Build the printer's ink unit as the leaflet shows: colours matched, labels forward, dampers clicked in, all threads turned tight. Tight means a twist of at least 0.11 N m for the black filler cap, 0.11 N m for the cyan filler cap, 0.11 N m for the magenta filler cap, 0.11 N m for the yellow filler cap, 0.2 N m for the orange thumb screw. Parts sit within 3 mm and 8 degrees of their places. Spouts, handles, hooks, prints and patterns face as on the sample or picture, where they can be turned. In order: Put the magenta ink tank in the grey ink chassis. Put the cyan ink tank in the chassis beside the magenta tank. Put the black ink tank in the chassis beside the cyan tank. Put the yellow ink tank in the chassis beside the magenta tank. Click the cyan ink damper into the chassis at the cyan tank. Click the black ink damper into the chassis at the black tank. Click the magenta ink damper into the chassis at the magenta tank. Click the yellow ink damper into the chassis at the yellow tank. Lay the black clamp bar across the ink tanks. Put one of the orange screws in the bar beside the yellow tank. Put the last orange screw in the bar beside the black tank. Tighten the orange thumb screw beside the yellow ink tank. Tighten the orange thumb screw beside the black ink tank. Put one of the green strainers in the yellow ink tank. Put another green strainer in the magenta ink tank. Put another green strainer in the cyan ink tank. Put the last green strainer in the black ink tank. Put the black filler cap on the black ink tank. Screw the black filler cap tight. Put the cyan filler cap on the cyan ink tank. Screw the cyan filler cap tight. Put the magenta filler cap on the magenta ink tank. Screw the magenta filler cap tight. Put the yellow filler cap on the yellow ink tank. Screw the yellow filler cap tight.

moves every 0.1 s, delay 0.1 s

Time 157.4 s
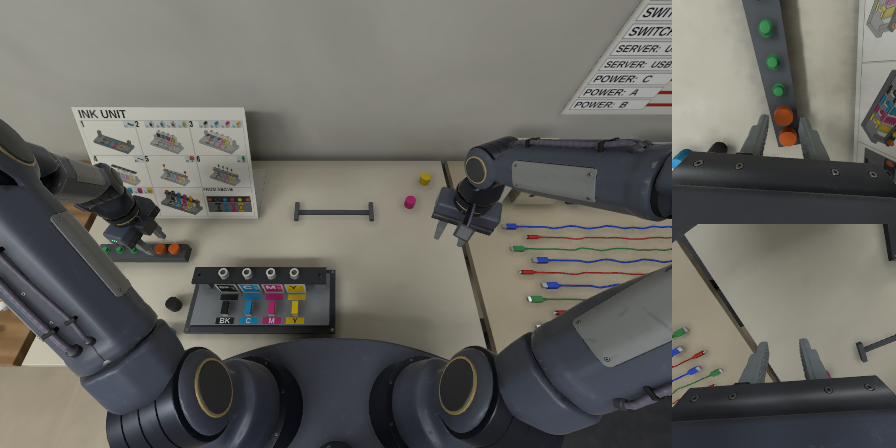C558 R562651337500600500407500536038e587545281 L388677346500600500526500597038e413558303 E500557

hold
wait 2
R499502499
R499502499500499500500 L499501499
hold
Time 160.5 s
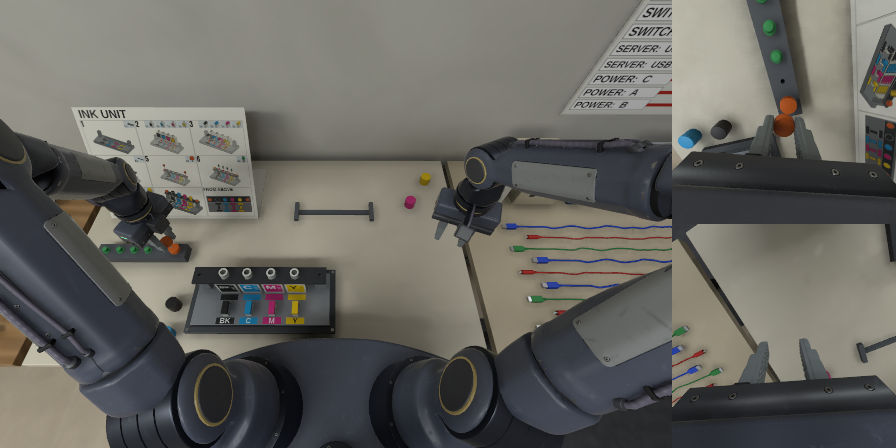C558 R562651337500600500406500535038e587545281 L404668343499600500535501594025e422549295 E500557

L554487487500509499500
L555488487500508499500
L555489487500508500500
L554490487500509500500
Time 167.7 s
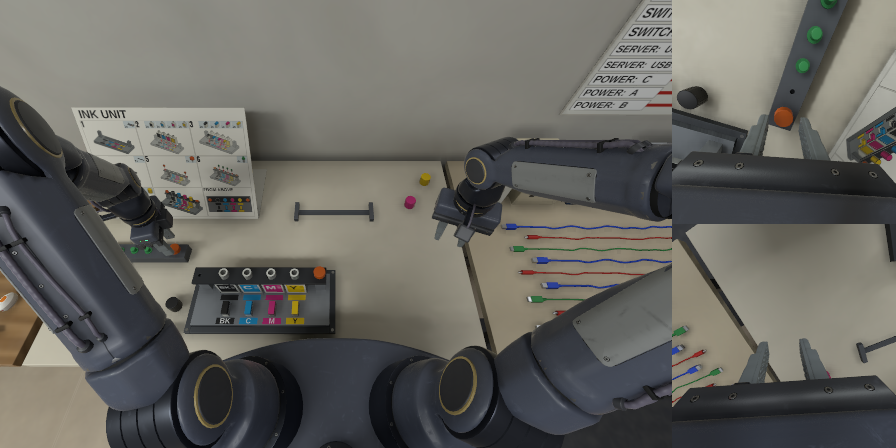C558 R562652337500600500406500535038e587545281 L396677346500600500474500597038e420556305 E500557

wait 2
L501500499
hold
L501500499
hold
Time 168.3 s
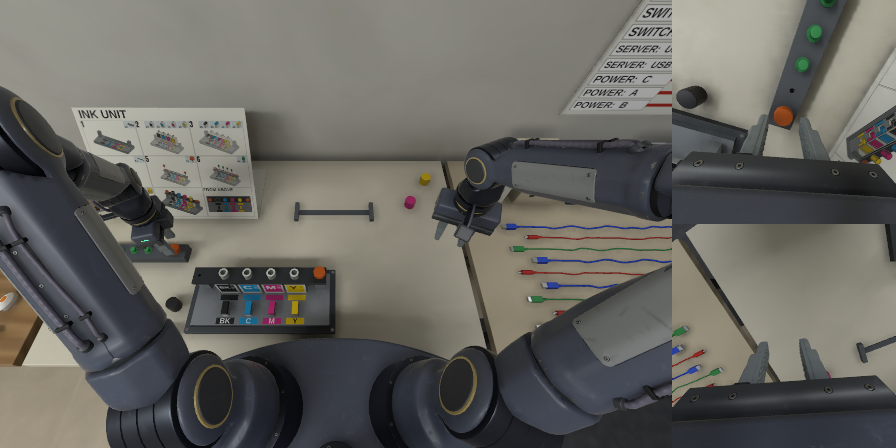C558 R562652337500600500406500535038e587545281 L397677346500600500474500597038e420556305 E500557

hold
L500507499500499500500
L501514499
L501518499
L500516499
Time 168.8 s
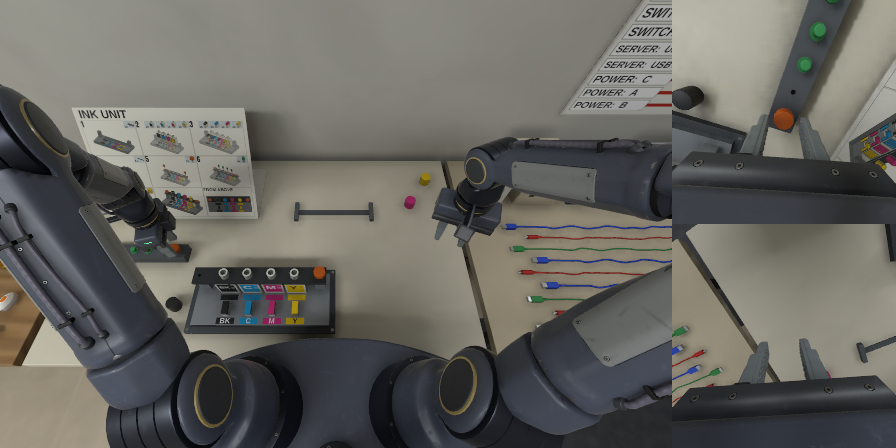C558 R562652337500600500406500535038e587545281 L397681346500600500473500596038e420558308 E500557

L500510499
hold
hold
L500501499500500500462
hold
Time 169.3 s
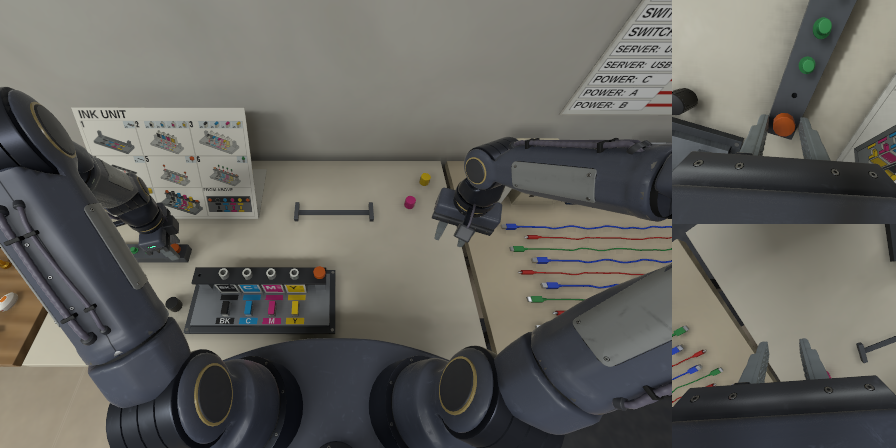C558 R562652337500600500406500535038e587545281 L397683346500600500473500596038e419560309 E500557

hold
hold
hold
hold
R493501498500497500500 L500493499
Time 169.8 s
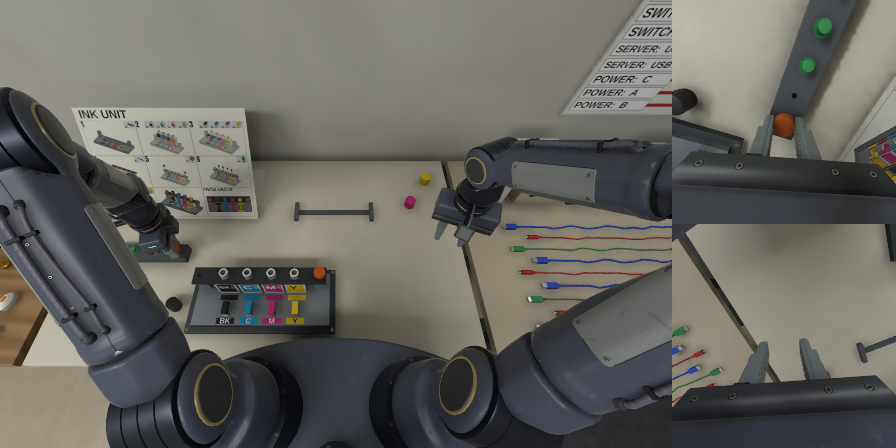C558 R562652337500600500406500535038e587545281 L397684346500600500473500596025e419560309 E500557

R484502496500493500500 L500485499500499500500
R472504494500488500500 L501475498500496500500
R463506492501484500500 L504469496500493500500
R458506492501481500500 L509469491500488500500e511479477
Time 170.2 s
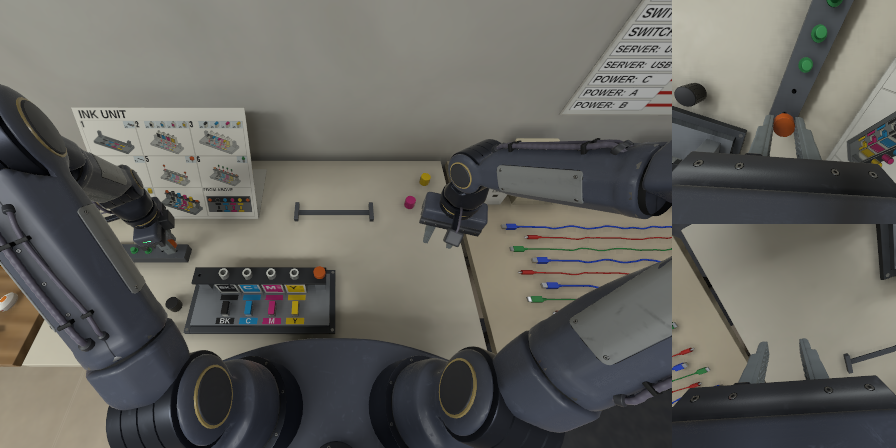C558 R551653335500600500402500520038e586545285 L397674346500600500468500595025e422554304 E500557

R456506491500481500500 L516474486500483500500e512480476
R456506492500481500500 L520480482500481500500
R456506492500480501500 L523484479499481500500
R456506491500480501500 L525489477499481500500
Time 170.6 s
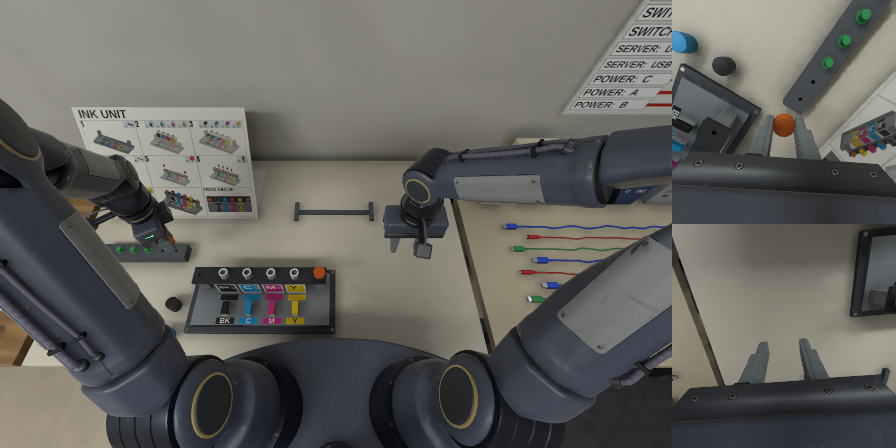C558 R533655332500600500400500492038e581548294 L405664339500600500445500584025e427546294 E500557

R456507491500481500500 L526492476500481500500
R455507491500481500500 L527495475500481500500
R456507492500481500500 L526498476500481500500
R456508491500480501500 L524501478500482500500
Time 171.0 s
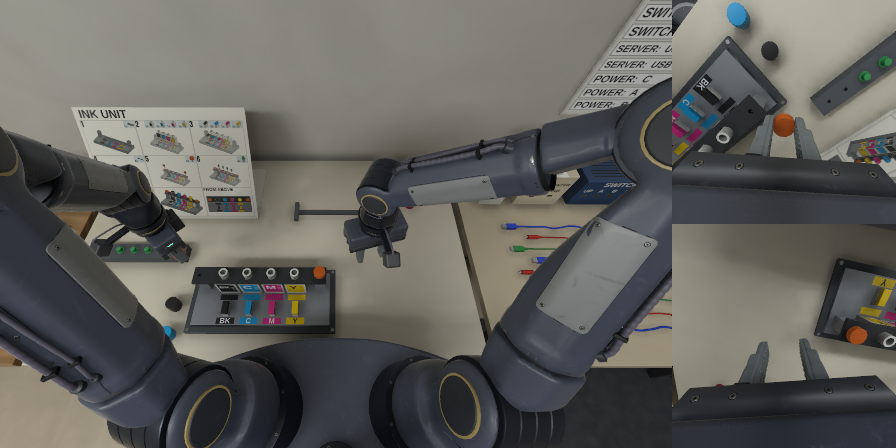C558 R515657329501600500406501465038e572551306 L416662330500600500425500566025e432541286 E500557

R457508491500480501500 L520504481500485500500
R458509492500481500500 L514506487500489500500
R459509492500482500500 L509507492500489500500
R469509494501486501500 L504505497500473500500
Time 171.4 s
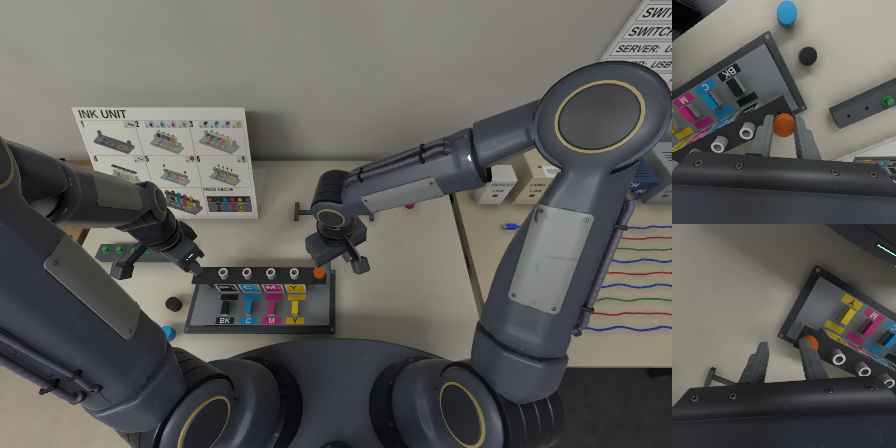C558 R497661325501600500420500440038e559557316 L422664324500600500414500550025e435540284 E500557

R481508496501490501500 L502502498500455500500
R491506497 L501501498500444500500
L501501498500443500500e537503516
L501501499500442500500e554507524
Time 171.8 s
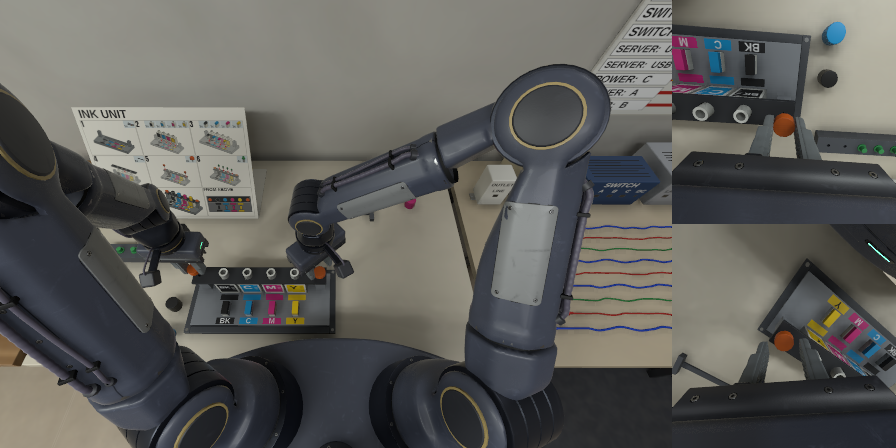C558 R492663324500600500425500433038e555559319 L423664323500600499402500481025e445540288 E500557

L501500500500446501500e560513527
L500500501500465500500e540511518
L500501501501487500500
hold
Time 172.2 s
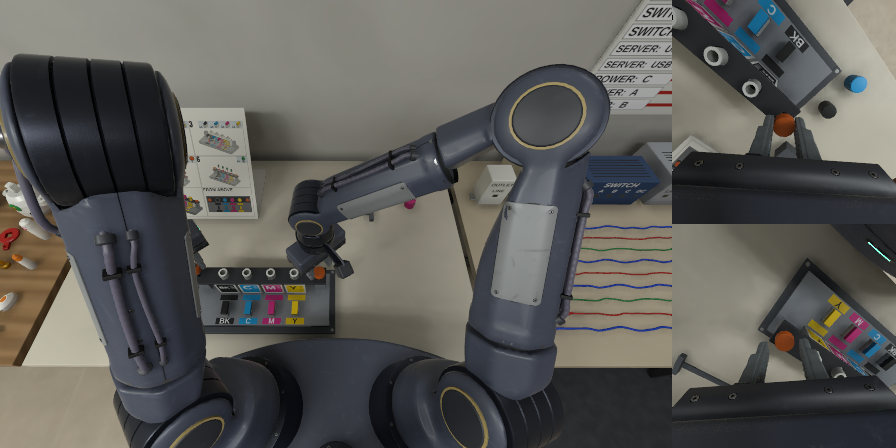C558 R491663324500600500425500434038e555559318 L422664324500600500425500434025e461544296 E500557

R500500499
hold
R500503499 L501501499500500500500
R500506499500499500500 L501502499
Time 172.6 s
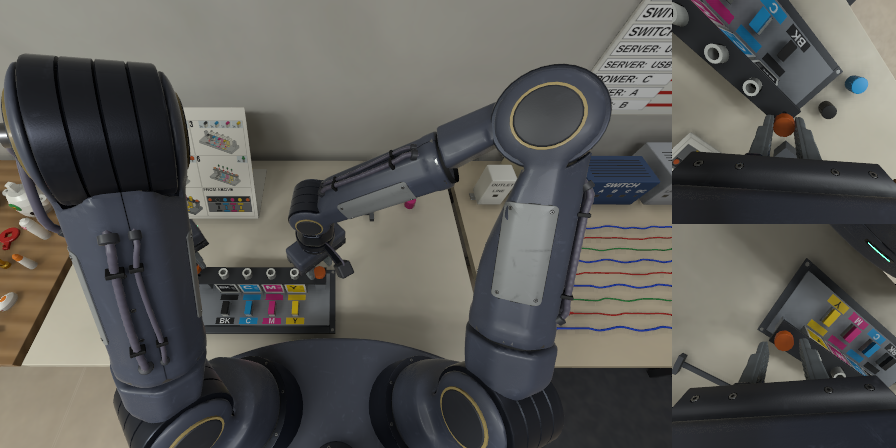C558 R491663324500600500425500434038e555559318 L423664324500600500425500434025e461544296 E500557

R500507499 Le504502503
R500507499 L500503499
R500506499 L500503499
R500506499 L500505499e503504505
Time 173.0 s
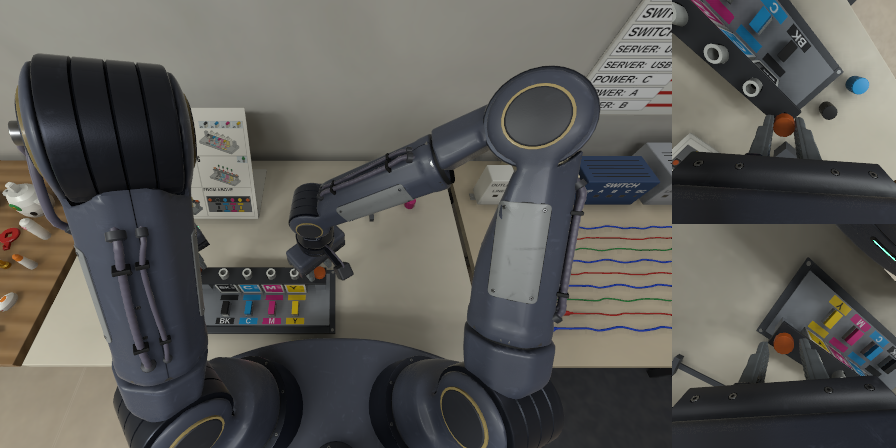C558 R491666324500600500426500433038e553560320 L423665324500600500425500434025e461544297 E500557

R500505499 L500506499e504505507
R501505499 L501507499e503505507
R501505499 L501506499e502504506
R501505499 L500506499e502504506
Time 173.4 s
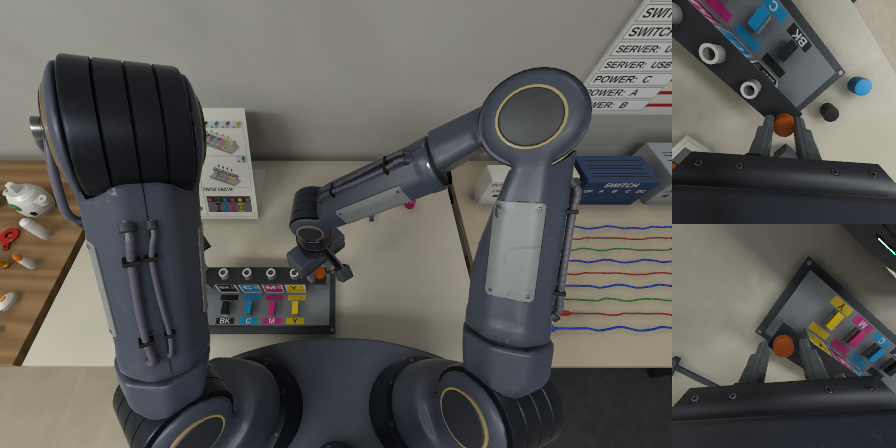C558 R491667324500600500426500433038e553561320 L423668324500600500425500434025e463546300 E500557

R500505499 L500506499e501504506
R500504499 L500505499e501503504
L501503499e501502502
Le501501500
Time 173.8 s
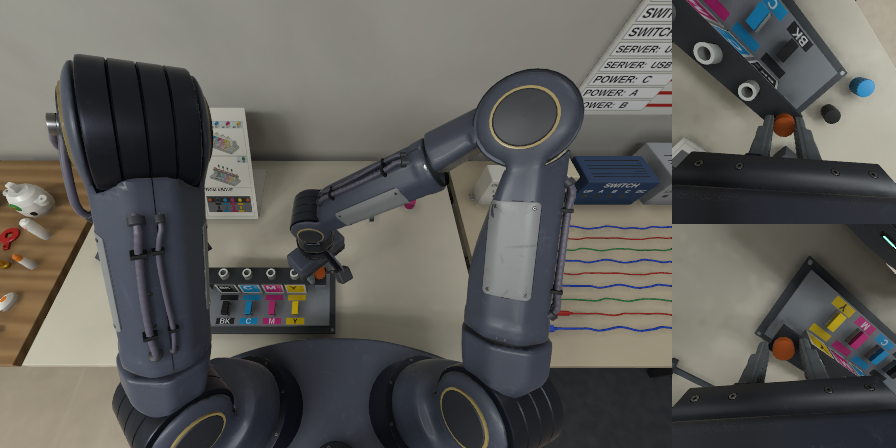C558 R491669324500600500426500433038e552562321 L422669324500600500425500434025e463547302 E500557

hold
L500501499
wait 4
R501501499500500500479
hold
hold
hold
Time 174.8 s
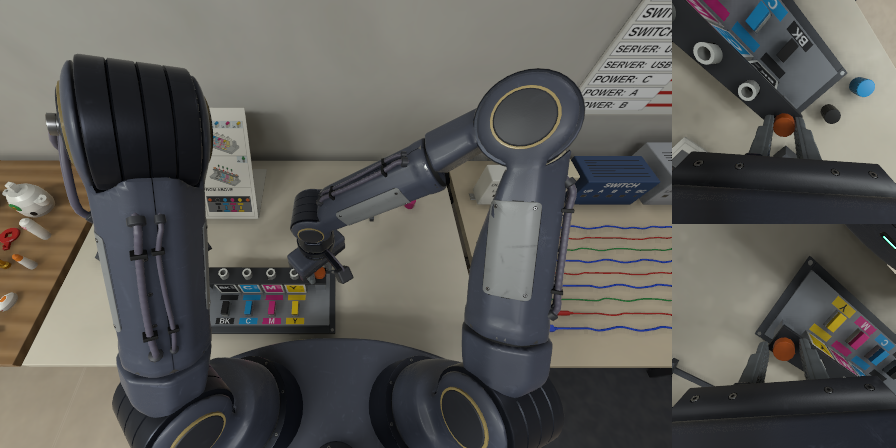C558 R491669324500600500426500433028e552562321 L422669324500600500425500434025e463547302 E500557

hold
hold
R500501499500512500500 L500501499500512500500
R500501499500534500500 L501502499500534500500
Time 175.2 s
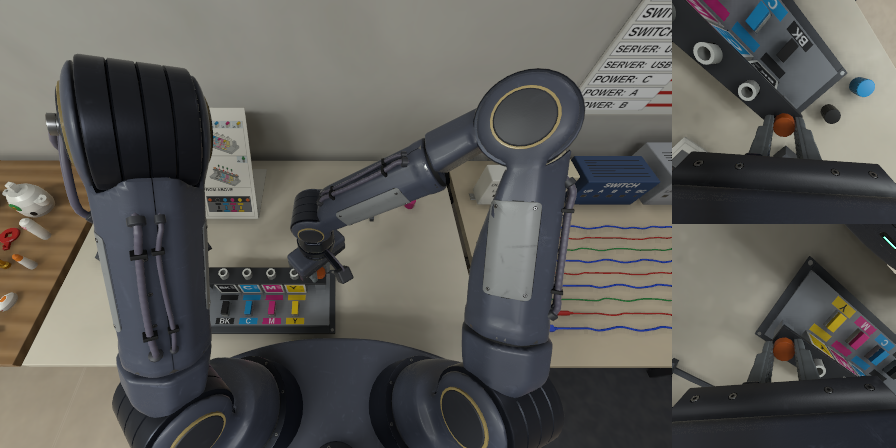C558 R491669324500600500422500437025e552561320 L422669324500600500421500439025e462547301 E500557

R500501499500551500500 L501502499500551500500
R500501499500558500500 L501502499500559500500
R500501499500559500500 L501502499500559500500
R500501499500559500500 L501502499500559500500
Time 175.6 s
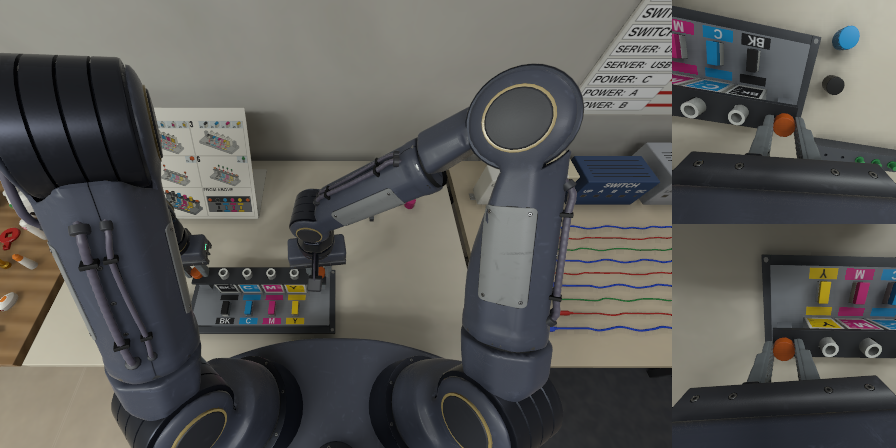C558 R491669324500600500401500510025e547556316 L423669324500600500401500512025e452544297 E500557

R500501499500558500500 L501502499500558500500
R500501499500558500500 L500502499500558500500
R500501499500559500500 L500502499500560500500
R500501499500557500500 L500502499500558500500
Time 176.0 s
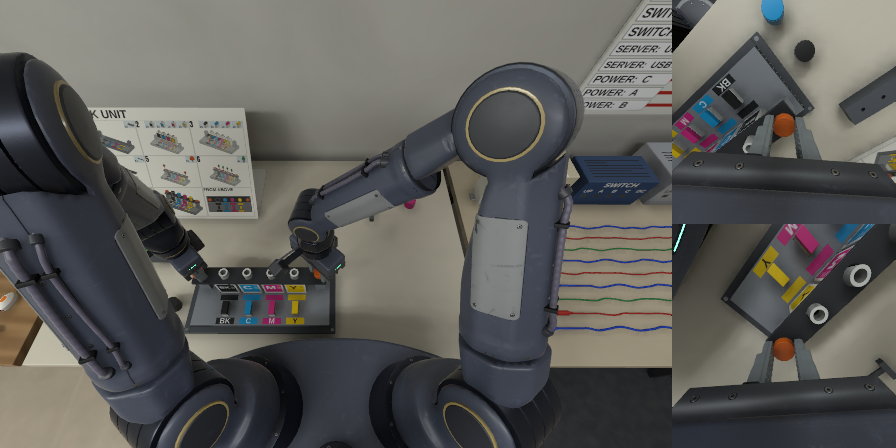C558 R491669324500600500440500580025e541552310 L423669324500600500442500581025e442542293 E500557

R500501499500559500500 L500502499500559500500
R500501499500558500500 L500502499500558500500
R500501499500558500500 L500502499500558500500
R500501499500558500500 L500502499500559500500
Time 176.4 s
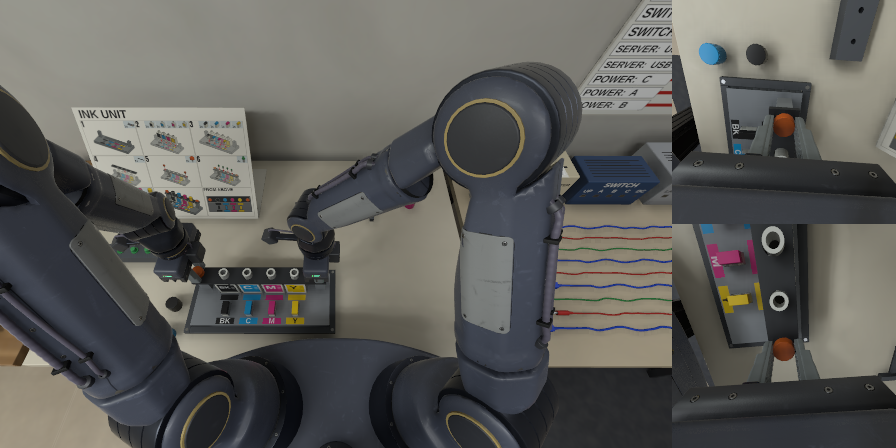C558 R491669324500600500521500598025e535549304 L423669324500600500522500598025e434542289 E500557

R500501499500558500500 L500502499500559500500
R500501499500558500500 L500502499500558500500
R500501499500558500500 L500502499500558500500
R500501499500559500500 L500502499500559500500
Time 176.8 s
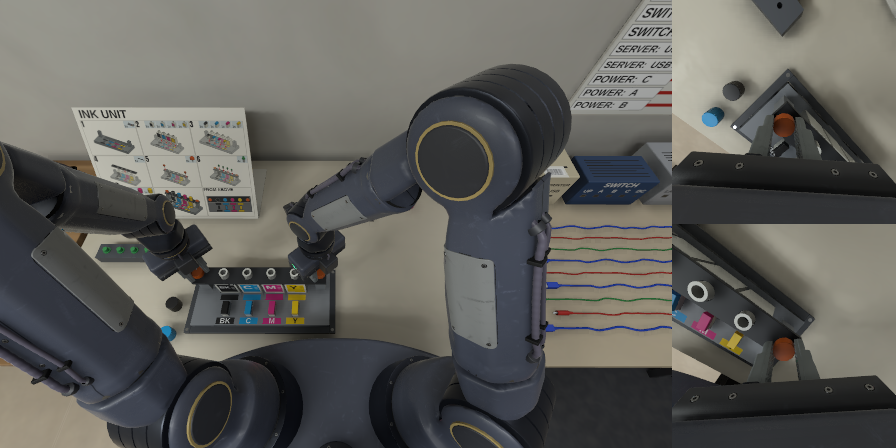C558 R492669324500600500586500550025e528547297 L423669324500600500587500549025e427542286 E500557

R500501499500558500500 L500502499500559500500
R500501499500557500500 L500502500500558500500
R500501499500558500500 L500502500500558500500
R500501499500558500500e477501480 L500502500500558500500
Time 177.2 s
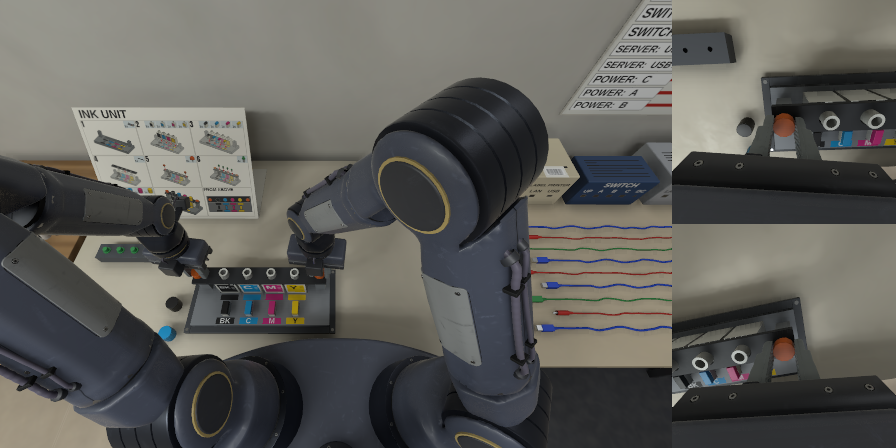C558 R492669324500600500595500470025e520547290 L423669324500600500595500469025e422543284 E500557

R500501499500559500500 L500502500500559500500
R500501499500558500500 L500502500500559500500
R500501499500558500500 L500502500500559500500
R500501499500558500500 L500502500500559500500
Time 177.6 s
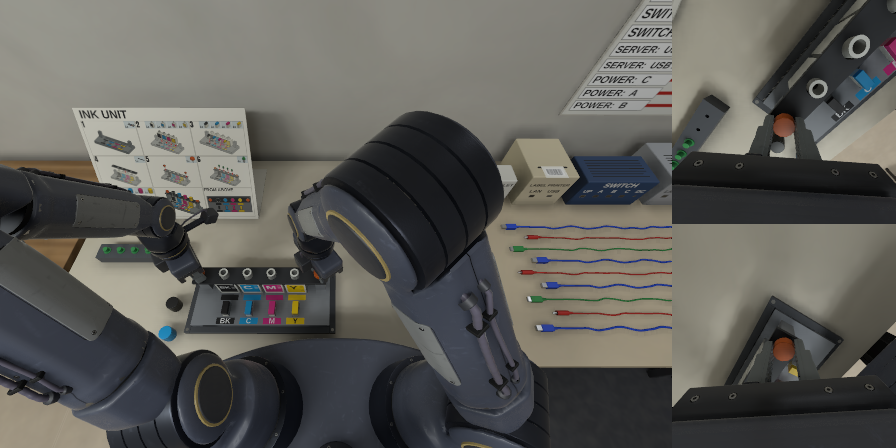C558 R492669324500600500541500409025e511548282 L423669324500600500540500408025e418545283 E500557

R500501499500558500500 L500502500500559500500
R500501499500559500500 L500502500500559500500
R500501499500559500500 L501502499500559500500
R500501499500559500500 L501502499500559500500
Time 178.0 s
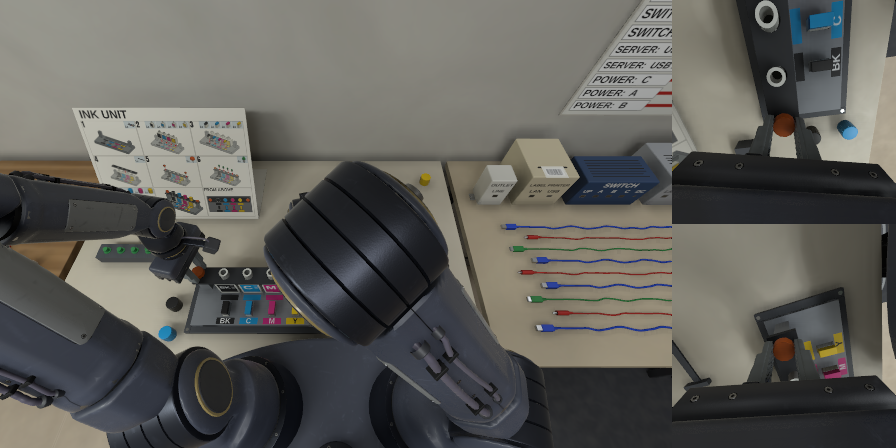C558 R492669324500600500460500408025e502552275 L423669324500600500459500409025e415546282 E500557

R500501499500559500500 L501502499500559500500
R500501499500558500500 L501502499500559500500
R499501499500546500500 L501502499500547500500
R499501499500524500500 L500502499500525500500
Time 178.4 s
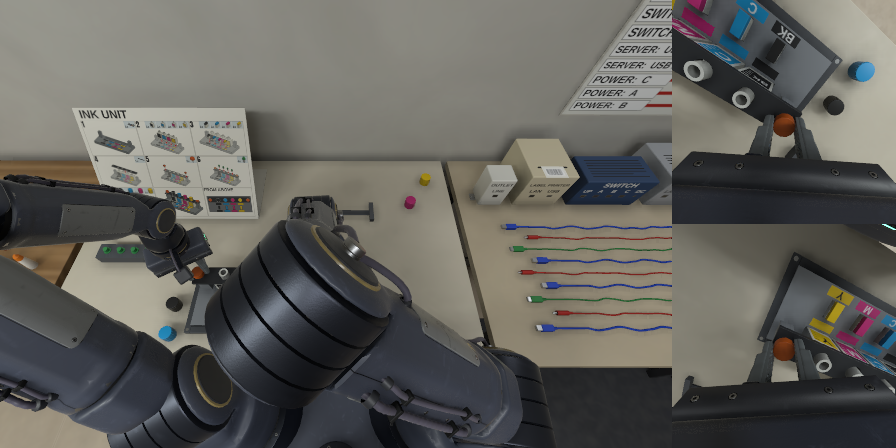C558 R492669324500600500407500464025e494557268 L423669324500600500406500465025e412547281 E500557

hold
R500501499
hold
R501501499500500500500 L501501499500500500500
hold
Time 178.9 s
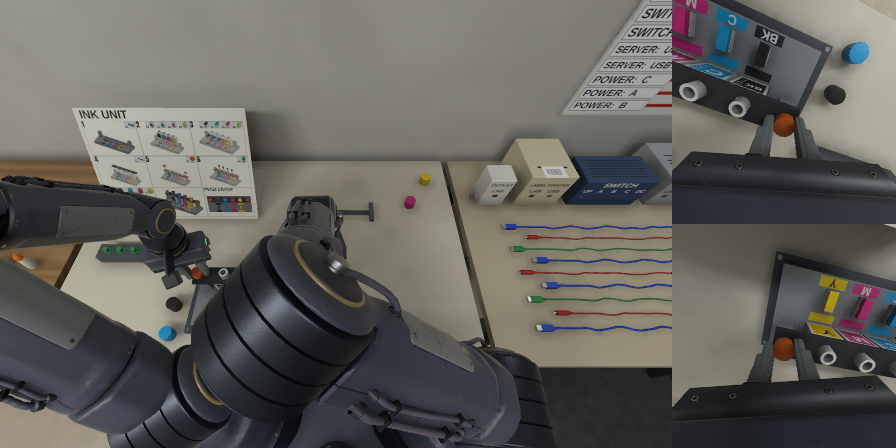C558 R492669324500600500405500470025e493558267 L423669324500600500404500471025e411547281 E500557

hold
hold
R501501499500500500500 L501500499500500500500
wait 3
R501501499500500500510 L501500499500500500510
hold
hold
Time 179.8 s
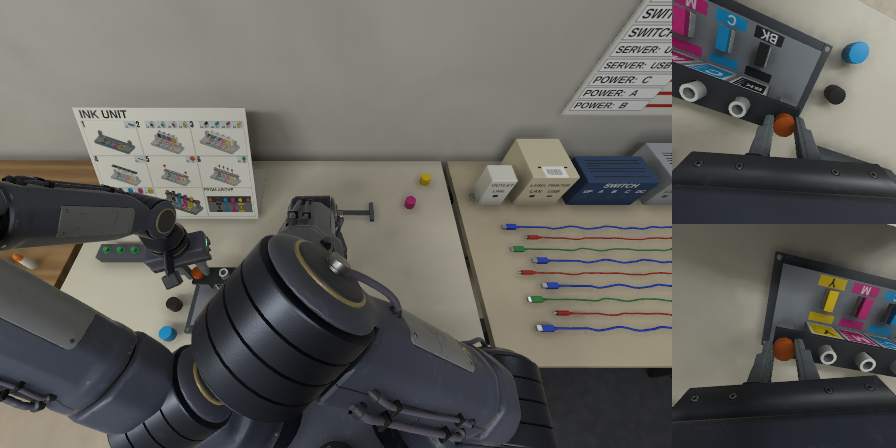C558 R492669324500600500405500470028e494558267 L423669324500600500404500471025e412547280 E500557

hold
hold
hold
R501501499500494500500 L501501499500494500500
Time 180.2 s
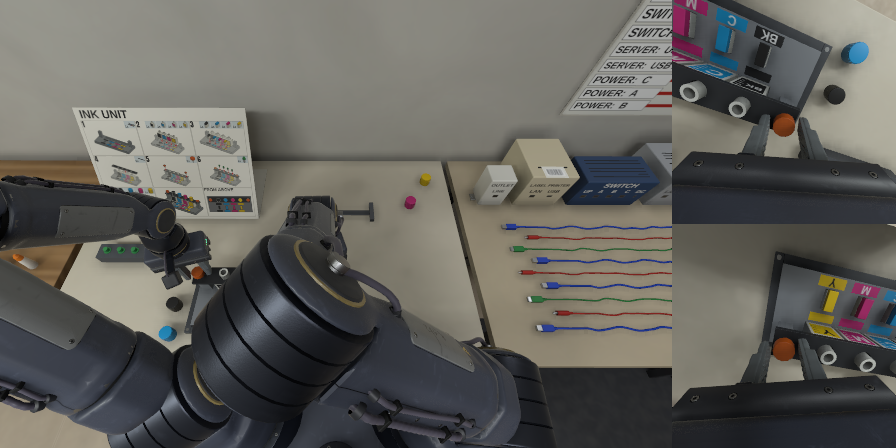C558 R492669324501600500405501470035e494558267 L423669324500600500404500471035e412547280 E500557

R500501499500474501500 L501502499500475500500
R500501499500455501500 L500502499500455500500
R501501500500445500500 L501501499500445500500
R501500499500444500500 L501501499500444500500
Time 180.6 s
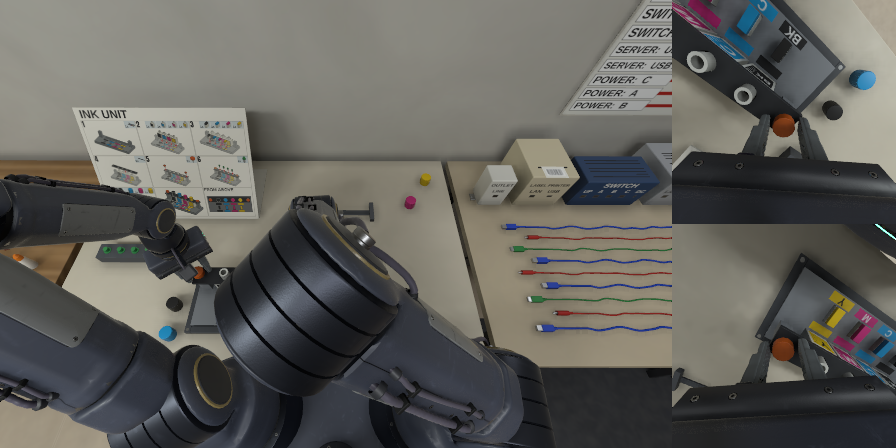C558 R492670324500600500434500425035e499554272 L423670324500600500432500426035e413547281 E500557

R500500499500445500500 L501501499500445500500
R501500499500444500500 L500501499500444500500
R501501500500444500500 L500500499499444501500
R501501499500444500500 L501500499499444500500
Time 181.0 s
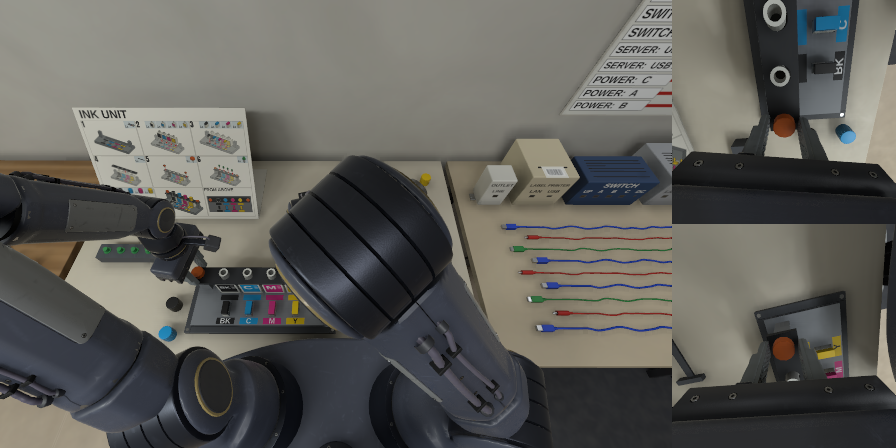C558 R492669324500600500507500400035e508549279 L423670324500600500505500400035e417546283 E500557

R501501499500445500500 L502500499500444500500
R501500499500445501500 L501501498500444500500
R501501499500444501500 L501501498500443501500
R501501499500444500500 L501501499500444501500
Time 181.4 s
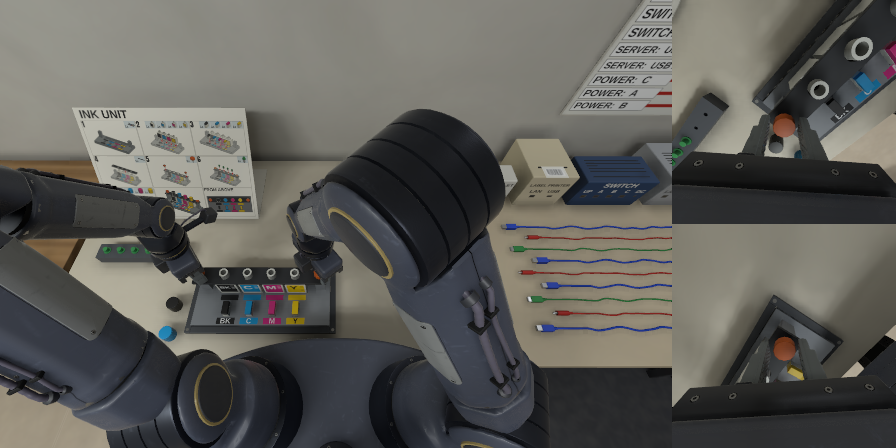C558 R491669324500600500576500435035e516547286 L423670324500600500575500434035e420544284 E500557

R501501499500444500500 L501500499500444500500
R501500499500444500500 L501500499500444500500
R501501499500444500500 L501500500500444500500
R501501499500445500500 L502501500500445500500
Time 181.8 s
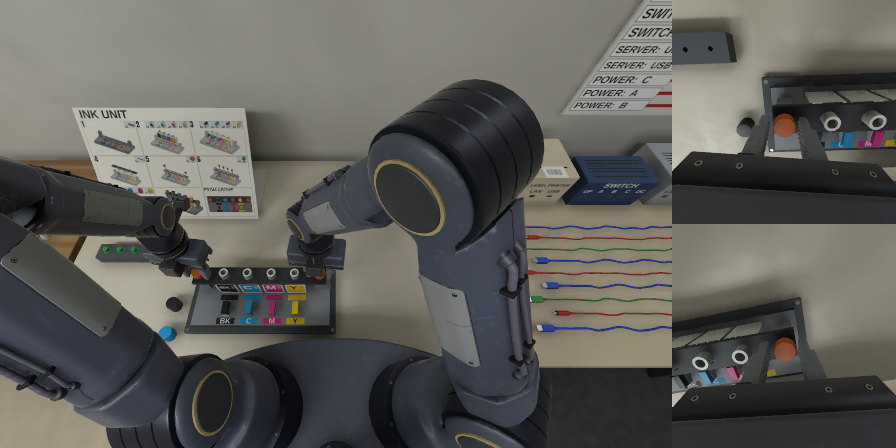C558 R491669324500600500599500510035e523547293 L423670324500600500600500508035e424543286 E500557

R501501499500444500500 L501501499500444500500
R501500499500444500500 L501501499500444500500
R501501499500444500500 L501500499500443500500
R501501499500445500500 L501500499500444500500
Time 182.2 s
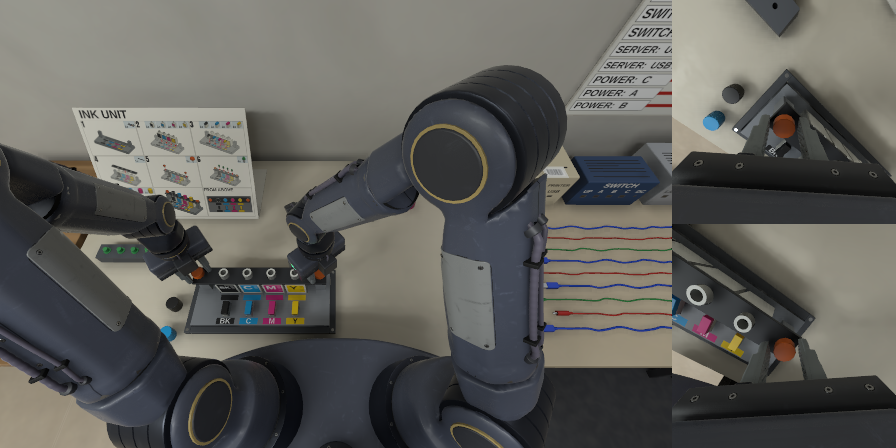C558 R491669324500600500562500578035e531548300 L423670324500600500564500577035e429543288 E500557

R501501499500444500500 L501500499500444500500
R501501499500444500500 L501501499500444500500
R501501499500445500500 L501501500500445501500
R501501499500444500500 L501501500500444501500
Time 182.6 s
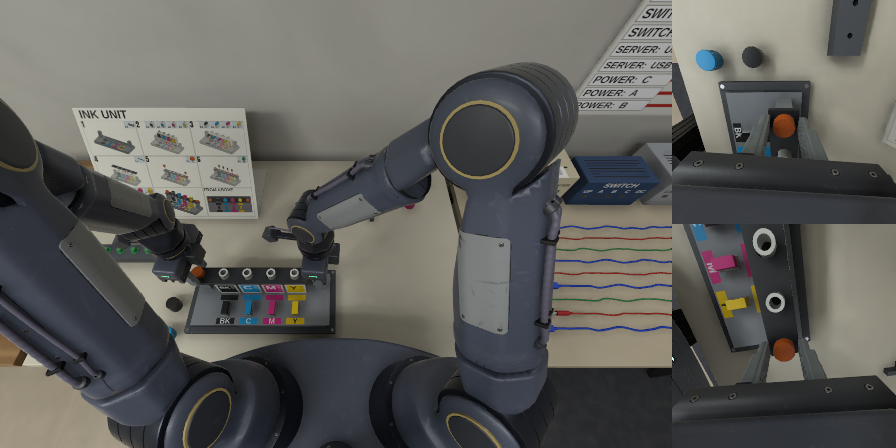C558 R491669324500600500487500599035e537550307 L423670324500600500489500599035e436542291 E500557

R501501499500444500500 L501500500500444500500
R500501499500445500500 L500500499500445500500
R500500499500444500500 L500501499500444500500
R501500500500444501500e514508511 L501501499500444500500
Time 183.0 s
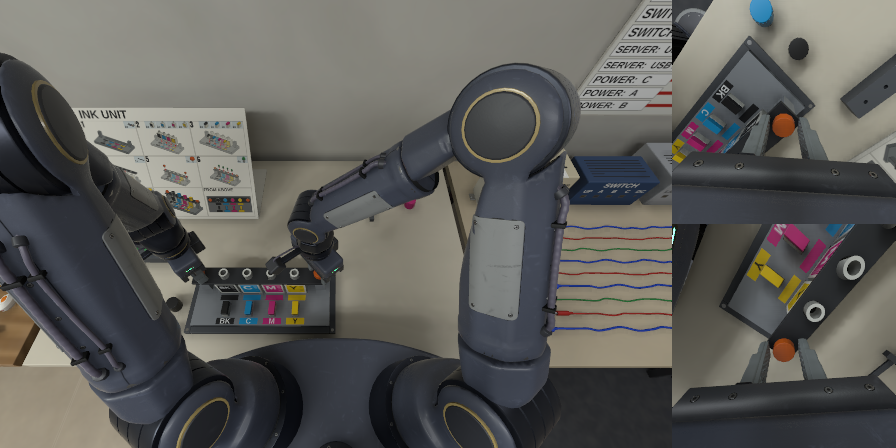C558 R491669324500600500419500559035e544554313 L423670324500600500420500560035e444543294 E500557

R501501499500445500500 L501501499500445500500
R501501499500444500500 L500501499500445500500
R501501499500445500500 L500501499500446501500
R501501499500445500500 L500500499500445501500
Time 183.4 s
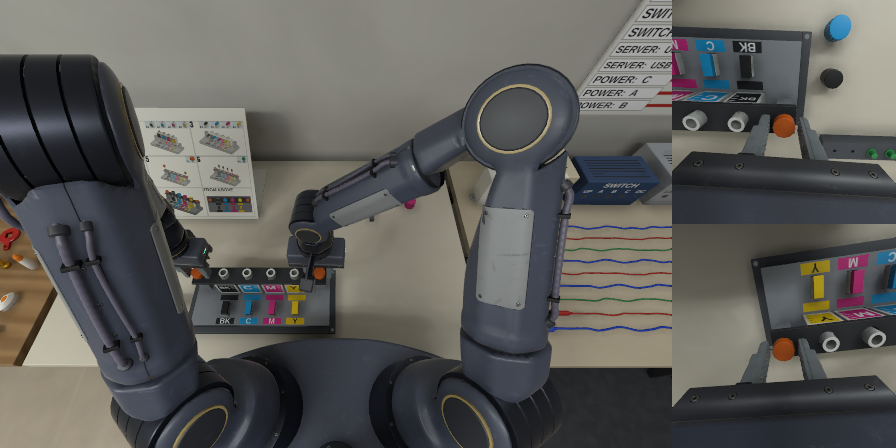C558 R491669324500600500401500484035e549558318 L423670324500600500401500485035e454545299 E500557

R500501499500444500500 L501501498500444500500e533512514
R500501499500449500500 L500501499500450500500e540518518
R500501499500469500500 L500501500500470500500
L501500500500489500500
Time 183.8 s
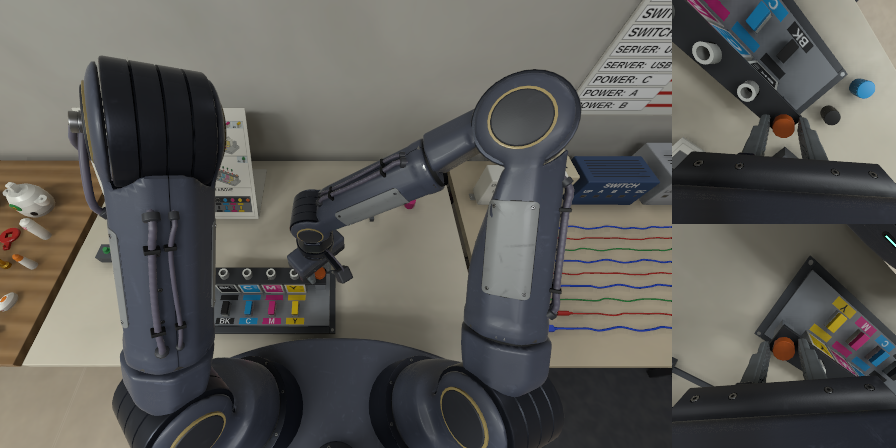C558 R491669324500600500433500426035e552563322 L422670324500600500431500428035e467550305 E500557

hold
R500501499500500501500
L500501499
R501501499500500500500
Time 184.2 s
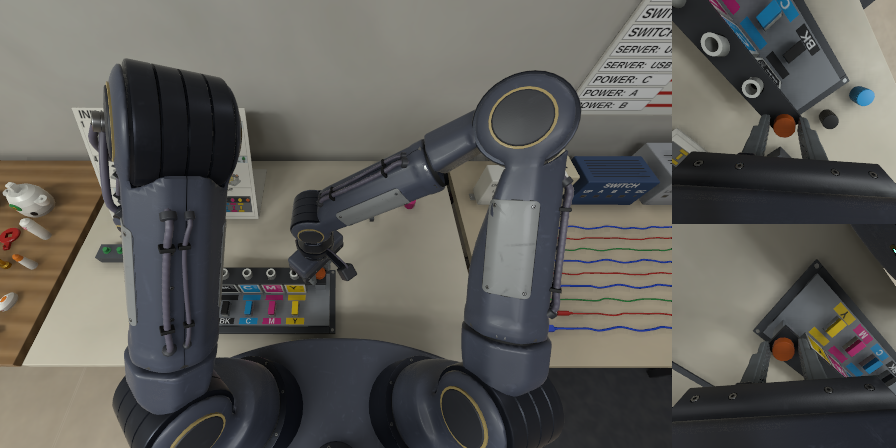C558 R491669324500600500434500425035e553563322 L423670324500600499432500426035e467550305 E500557

R500500499500500500482 L500501499500500500482
hold
hold
R501501499
hold
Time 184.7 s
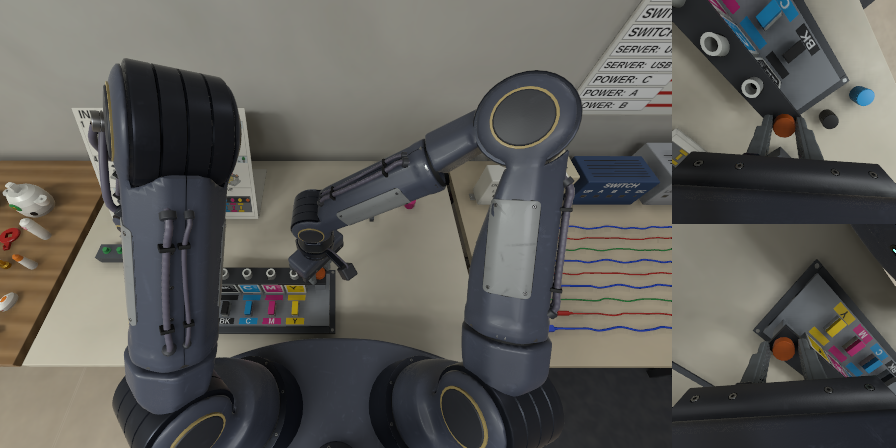C558 R491669324500600500434500425026e553563322 L422670324500600499432500426026e467550305 E500557

hold
R501501499500506500500 L500501499500506500500
R501501499500526500500 L501501499500526500500
R501501499500546500500 L501501499501546500500
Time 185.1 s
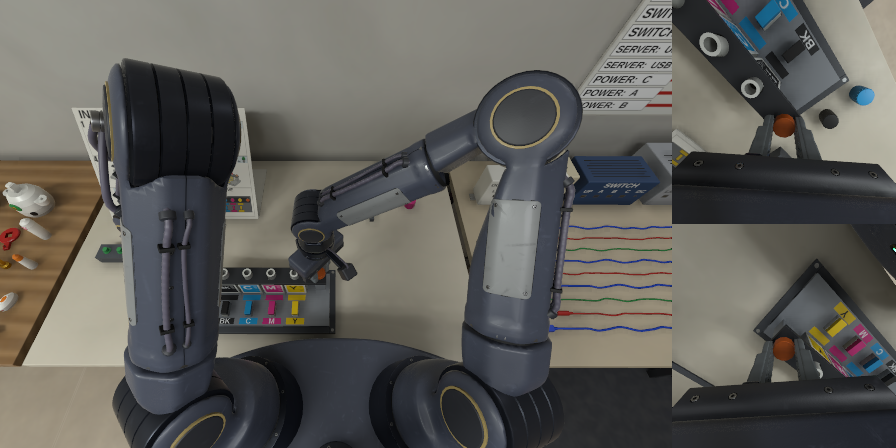C558 R491669324500600500429500430025e552562321 L422670324500600499427500431025e465549304 E500557

R501501499500556500500 L501501499500556500500
R500501499500558500500 L501501499500558500500
R500501499500558500500 L501501499500558499500
R500501498500559500500 L501501499500558499500
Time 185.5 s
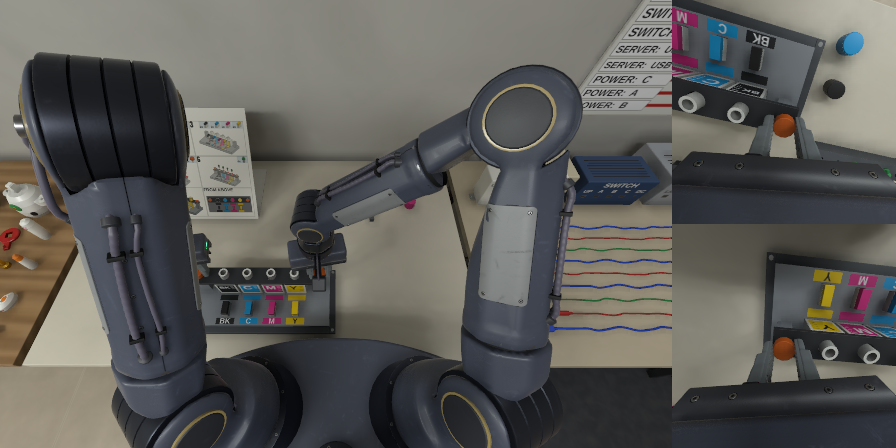C558 R491669324500600500400500501025e547557316 L423670324500600499400500503025e454545299 E500557

R500501498500559500500 L501501499500559499500
R500501499500559500500 L501501499500559499500
R500501499500559500500 L501501499500558499500
R499501499500558500500 L501501499500557499500
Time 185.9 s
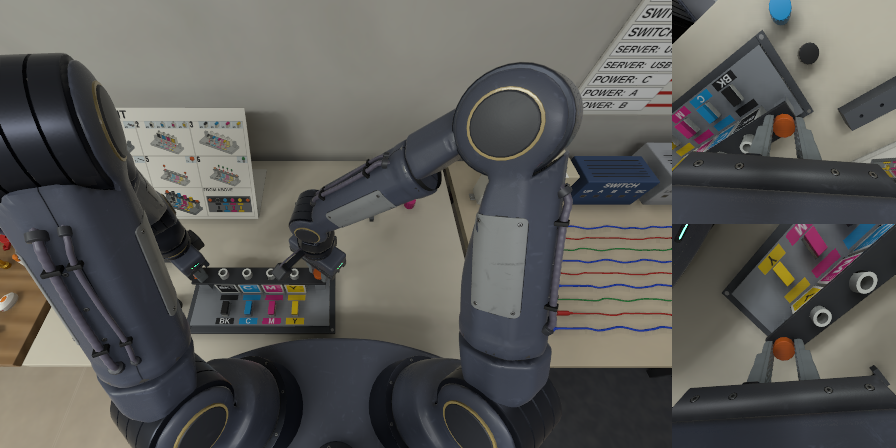C558 R492669324500600500435500576025e541552310 L423670324499600500436500577025e444543294 E500557

R499501499500557500500 L501501499500557499500
R499501499500559500500 L501501499500559499500
R499501499500558500500 L501501499500558499500
R499501499500559500500 L501501499500559499500
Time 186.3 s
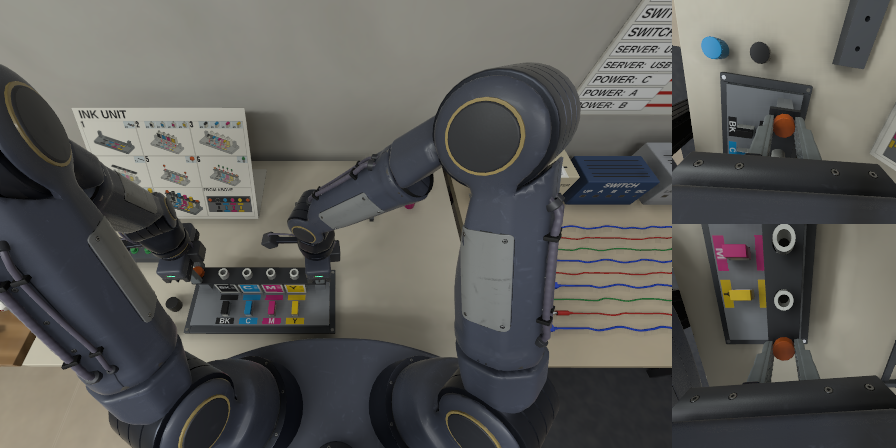C558 R492669324500600500512500599025e534549304 L423670324500600500514500599025e436542291 E500557

R499501499500558500500 L501501499499558499500
R499501500500558500500 L501501499499557500500
R499501500500558500500 L500501499500558500500
R499501500501558500500 L500501499500558500500
